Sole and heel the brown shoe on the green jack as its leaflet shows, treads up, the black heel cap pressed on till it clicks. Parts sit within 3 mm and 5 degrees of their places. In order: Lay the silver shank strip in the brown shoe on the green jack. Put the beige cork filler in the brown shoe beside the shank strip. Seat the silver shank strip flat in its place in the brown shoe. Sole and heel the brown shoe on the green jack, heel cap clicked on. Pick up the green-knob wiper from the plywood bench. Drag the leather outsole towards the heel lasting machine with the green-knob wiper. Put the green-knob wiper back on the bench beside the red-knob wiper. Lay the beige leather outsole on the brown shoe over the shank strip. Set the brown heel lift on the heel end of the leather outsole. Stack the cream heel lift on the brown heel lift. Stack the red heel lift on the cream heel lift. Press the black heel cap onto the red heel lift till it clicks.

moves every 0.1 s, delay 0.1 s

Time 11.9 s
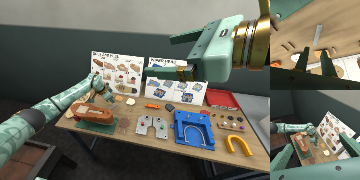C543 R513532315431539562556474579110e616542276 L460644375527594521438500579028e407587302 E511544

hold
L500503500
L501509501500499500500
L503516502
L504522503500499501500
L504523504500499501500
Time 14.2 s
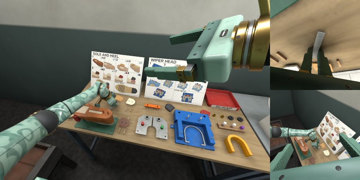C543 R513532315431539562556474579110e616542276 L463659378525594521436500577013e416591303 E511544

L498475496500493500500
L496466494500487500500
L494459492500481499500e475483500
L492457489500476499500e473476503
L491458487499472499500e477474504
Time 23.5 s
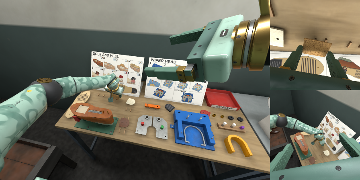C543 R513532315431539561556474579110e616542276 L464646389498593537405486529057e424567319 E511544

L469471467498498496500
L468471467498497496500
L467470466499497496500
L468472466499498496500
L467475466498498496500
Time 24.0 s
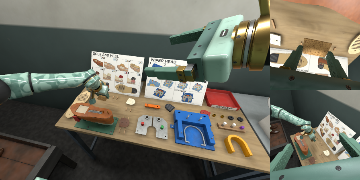C543 R513532315431539561556474579110e616543276 L447629372503593537403493525057e395556309 E511544

L466478465498497496500
L468482466499497497500
L471487469499498497500
L477492476499498497500
L484496484
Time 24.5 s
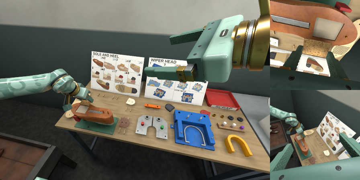C543 R513532315431539561556474579110e616543276 L429619354507593536402500520057e375550289 E511544

L491498491
hold
hold
hold
L499502497
L497506494
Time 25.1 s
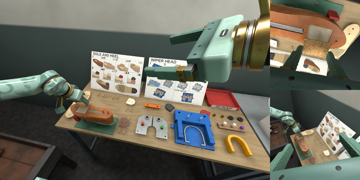C543 R513532315431539562556474579110e616542276 L426618351507593535402500520057e371549283 E511544

L497511493
L497515493
L498515496
L499511498
L500507499
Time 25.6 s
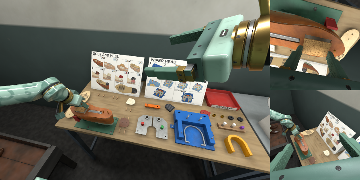C543 R513532315431539562556474579110e616542276 L425624348507593535402500520057e370550282 E511544

L500503500500500500510
L501501500500500500508
hold
hold
hold
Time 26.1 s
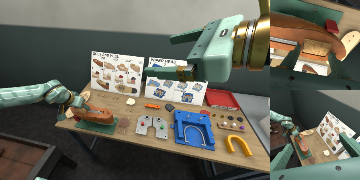C543 R513532315431539562556474579110e616542276 L425627348507593535402500519065e371551282 E511544

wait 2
L499499496
L498499492
L498500492
L498501494
L499502496
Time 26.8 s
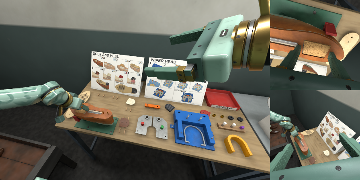C543 R513532315431539562556474579110e616542276 L424626346507593536402500519065e370550280 E511544

hold
hold
L500502499499500501460
L500502499499500501460
L498502499500500501460
L499500500500501500473
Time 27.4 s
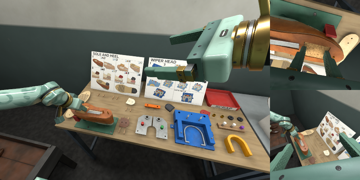C543 R513532315431539562556474579110e616542276 L424627345507593535402500519027e369550280 E511544

hold
hold
hold
L500500501
L501500502
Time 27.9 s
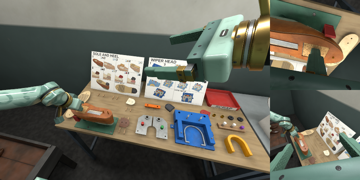C543 R513531315431539562556474579110e616542276 L424627345508593535402500520000e369550280 E511544

hold
L500499500500500500540
L500499500501500500540
L500499500501500500540
L500500499500500500525
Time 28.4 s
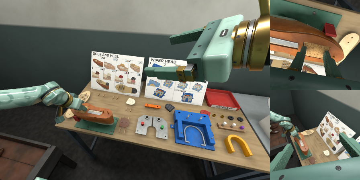C543 R513532315431539562556474579110e616542276 L424627346508593536402500520053e370550280 E511544

hold
hold
L500500500
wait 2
L500497500
L501494500500501500497
L503491499500505500500
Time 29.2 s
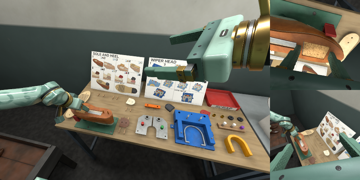C543 R513532315431539562556474579110e616542276 L424626346508593535402500520065e370550280 E511544

L506490498500511500496
L510493497500519501500
L513496497500526501495e500494502
L514497497500530500500e501495503
L514498496500530500494
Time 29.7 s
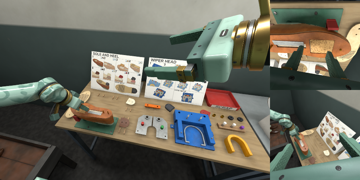C543 R513531315431539562556474579110e616542276 L429623345516593532412500547053e369548280 E511544

L515499495499530500500
L515498495500530500495
L515498495500531500500
L514499495500531501495
L514499495500531501500
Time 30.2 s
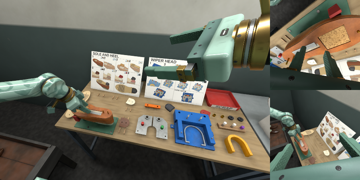C543 R513531315431539562556474579110e616542276 L436622342530593519447500585042e371548283 E511544

L513499494500531500495
L512499494499530500500
L511500495499528501500
L509503496500522501500
L506506497500515500500
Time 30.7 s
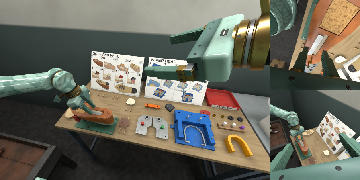C543 R513531315431539562556474579110e616542276 L443621340535594499503501600032e376548291 E511544

L503506498500508500500
L501505499500503500497
L500503500
hold
hold
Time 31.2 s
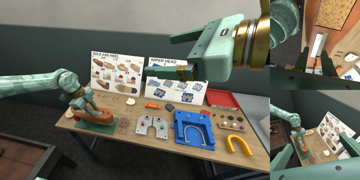C543 R513531315431539562556474579110e616542276 L446624339534594491522501597029e378550294 E511544

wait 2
L500502499
L500504499
L501504499
L501504499
hold
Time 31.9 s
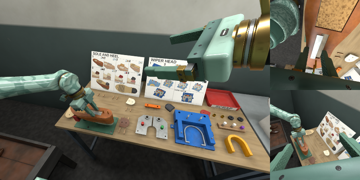C543 R513531315431539562556474579110e616542276 L446625338534594492522501598029e379550294 E511544

hold
L500500500501500499471
hold
L500500500
hold
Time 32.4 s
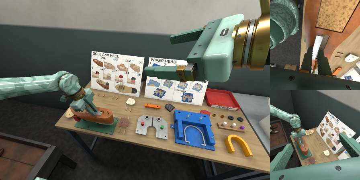C543 R513531315431539562556474579110e616542276 L446626339535593492522500598013e378550294 E511544

hold
L500500500
L500499501
L500498503500499500500
L500498505
L500499505500499500500
L500500504500499500500
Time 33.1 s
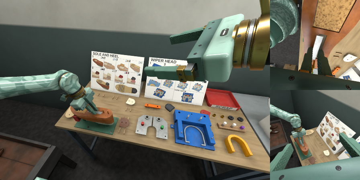C543 R513531315431539562556474579110e616542276 L446626340535593493521500598013e379550295 E511544

L500501503500499500500
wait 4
L500500500
L500501500
hold
L500500499500500500512
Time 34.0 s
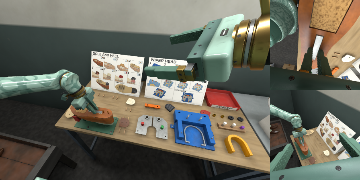C543 R513531315431539562556474579110e616542276 L446626341535593493520500598013e379551295 E511544

hold
hold
hold
hold
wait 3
L500498500
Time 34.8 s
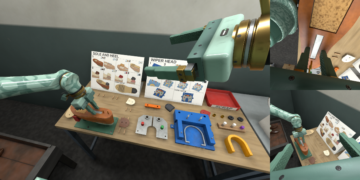C543 R513531315431539562556474579110e616542276 L446626341535593493520500598025e379551295 E511544

L500494500500499500500
L498489502500497500500
L494486504500494500500
L487486508500488500500e494491493
L480488513500483501540
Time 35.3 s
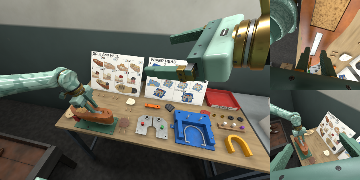C543 R513531315431539562556474579110e616542276 L445622342535593495515500599025e378549294 E511544

L474493517500477501540
L469498520501473500540
L466501522501471500518
L465502522500470501500
L465501521500470501500
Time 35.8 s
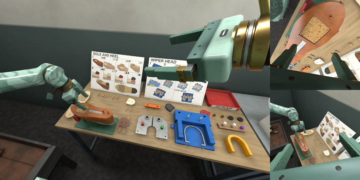C543 R513532315431539562556474579110e616542276 L430619352533594511470500595083e374548288 E511544

L466501521501471501500
L464502521501470501500
L464503520500470501500
L466506519500472500500
L468512519501473501500
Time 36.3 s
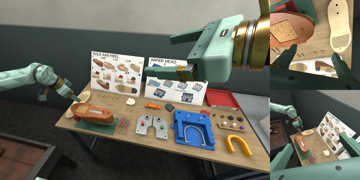C543 R513531315431539562556474579110e616542276 L410621364521594526423500564083e372548285 E511544

L471523517501476501500
L476532514500480501500
L482535510500485501500
L487534507500489501500
L493524503501494500500e507507508
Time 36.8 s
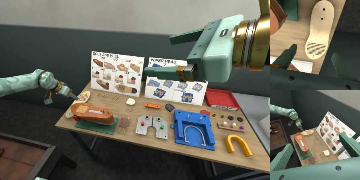C543 R513531315431539562556474579110e616542276 L395635372508595532404499526083e376553290 E511544

L497514501501497500500
L499506500
hold
hold
L500504500
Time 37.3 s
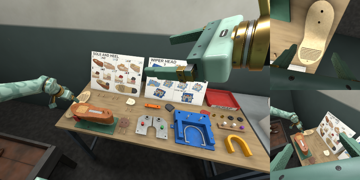C543 R513532315431539562556474579110e616542276 L393642374506594533402499520083e378556293 E511544

L501509501
L502515503
L502520504500500499500
L501523504
L501521505
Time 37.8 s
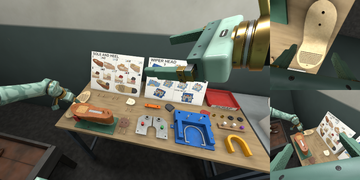C543 R513532315431539562556474579110e616542276 L394649375506594532402500520083e381559295 E511544

L501516504
L501511503
L501506502
L500503502
hold
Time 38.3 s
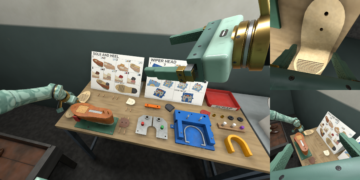C543 R513532315431539562556474579110e616542276 L394657377507594532402500520083e386565299 E511544

hold
hold
L501500499500500500460
L501500499500500500460
L500499500500500500460
L500502499500500499460
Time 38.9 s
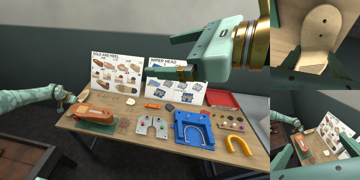C543 R513532315431539562556474579110e616542276 L394657377506594533402500520051e386565299 E511544

L500506499499500499460
L499507499499500499460
hold
hold
hold
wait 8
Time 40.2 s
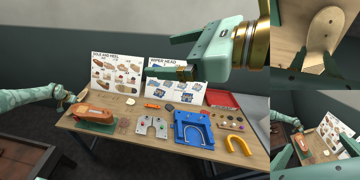C543 R513532315431539562556474579110e615543277 L394656378505594533402498520041e385565299 E511544

hold
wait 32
L501505498
L501502498
L501495498
L501484498
